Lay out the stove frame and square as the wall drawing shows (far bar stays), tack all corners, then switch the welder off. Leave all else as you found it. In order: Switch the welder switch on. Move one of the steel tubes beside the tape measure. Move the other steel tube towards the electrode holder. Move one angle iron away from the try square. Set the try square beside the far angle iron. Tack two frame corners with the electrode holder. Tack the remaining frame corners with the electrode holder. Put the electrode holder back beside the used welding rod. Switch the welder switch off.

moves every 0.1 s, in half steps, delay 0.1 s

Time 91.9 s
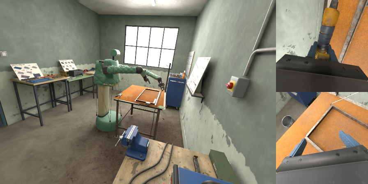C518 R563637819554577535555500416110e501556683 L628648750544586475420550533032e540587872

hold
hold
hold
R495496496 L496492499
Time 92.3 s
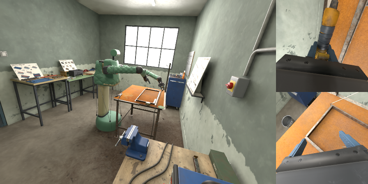C518 R563637819554577535555500416110e501556683 L628648750544586475420550533032e540587872

L495492496
R495496496
hold
hold
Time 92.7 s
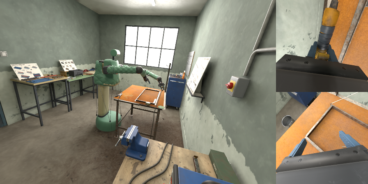C518 R563636818554577535555500416110e501556683 L628648749544586475420550533032e540587872

hold
hold
hold
hold
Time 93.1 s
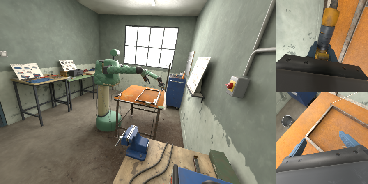C518 R563637818554577535555500416110e501556683 L628648749544586475420550533032e540587872

hold
hold
hold
hold
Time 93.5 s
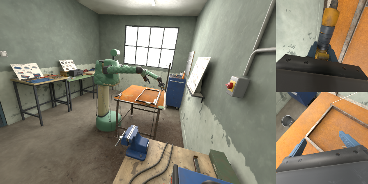C518 R563637818554577535555500416110e501556683 L628648749544586475420550533032e540587872

hold
hold
hold
hold
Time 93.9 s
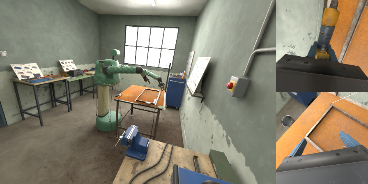C518 R563637818554577535555500416110e501556683 L628648749544586475420550533032e540587872

L498496499
L510506500
L521518498
L521524495
L515522494
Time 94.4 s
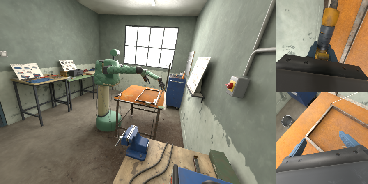C518 R563636818554577535555500416110e501556683 L631651749543586475420550534032e540588870

L506512495
L502502497
L498496499
L498498499
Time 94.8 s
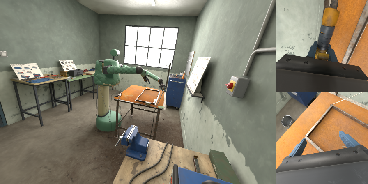C518 R563637818554577535555500416110e501556683 L633655748544586475420550533032e540590868

hold
L497498500
hold
L496496502
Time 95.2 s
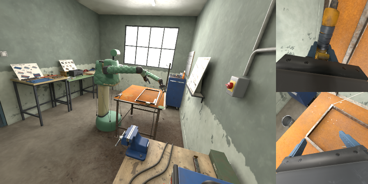C518 R563637818554577535555500416110e501556683 L633656748544587475420550534032e540591868

hold
L496494502
hold
L496494502
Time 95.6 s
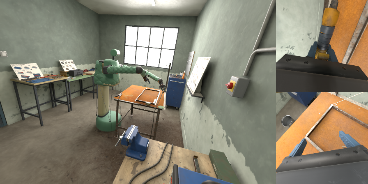C518 R563636818554577535555500416110e501556683 L633656749544586475420550534032e540591868

hold
L496494502
L496494502
hold
L496494502
hold
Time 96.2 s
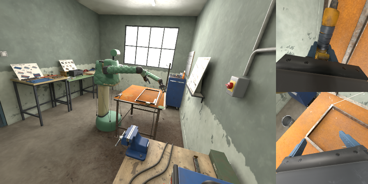C518 R563636818554577535555500416110e501556683 L633656749544586475420550534032e540591869

L498494503
L498494503
hold
L496494502
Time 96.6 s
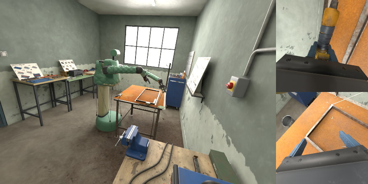C518 R563637818554577535555500416110e501556683 L633656750544586475420550534032e540591869

L496494502
L496496502
hold
L496494502
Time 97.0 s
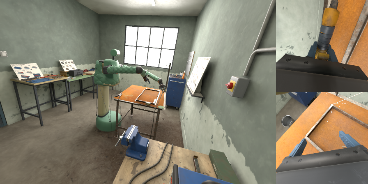C518 R563636818554577535555500416110e501556683 L633657750544586475420550534032e540591870

L496494502
L496494502
L496494502
hold
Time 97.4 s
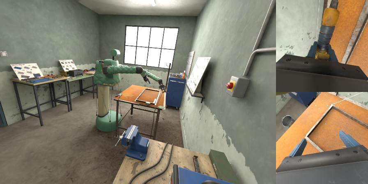C518 R563637818554577535555500416110e501556683 L633657751544586475420550534032e540591870

L492488504
L488480506
L484470508
L482466507
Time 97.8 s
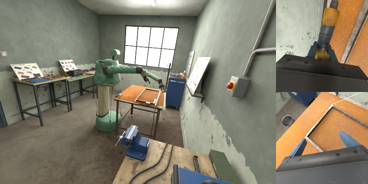C518 R563637818554577535555500416110e501556683 L632655752544586475420550533032e539591871

L485466506
L486472505e502496494
L490482503e503500490
Le503500490
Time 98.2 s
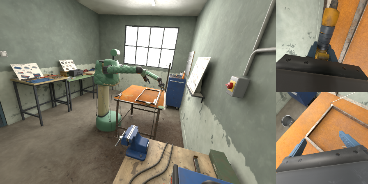C518 R563636818554577535555500416110e501556683 L629650753544586475420550533032e539588874

hold
hold
hold
hold
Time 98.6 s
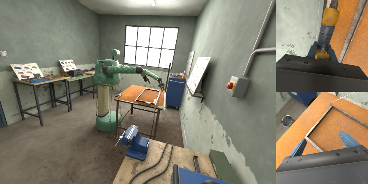C518 R563636818554577535555500416110e501556683 L629650753544586475420550533032e539587875

R484504518497500500500 L484492518500492500500
R470514540495500504500 L470492540500484500500
R454524565495502506500 L458492563498474499500
R447528575495502506500e520518577 L451494576498468499500
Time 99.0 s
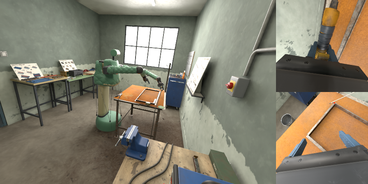C518 R559639824552578534555499416110e502556687 L626650758546586479418550527032e538587879

R444528575495502506500 L448496581500466500500
R450524565495502506500 L449494579502466501500
R460520547498502506500 L447498578502466501500
R475510531498500503500 L447496575500466500500
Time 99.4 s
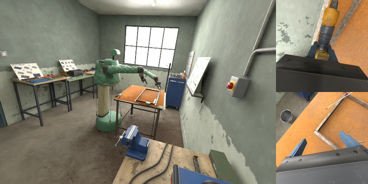C518 R549645839549582530553499415110e506558703 L616650775550586490414550506032e533586892

R486502515499500502500 L449496572500468500500
L454496568500470500500e480504537
R496498499 L464494555500476500500e485500526
L475492537500482500500
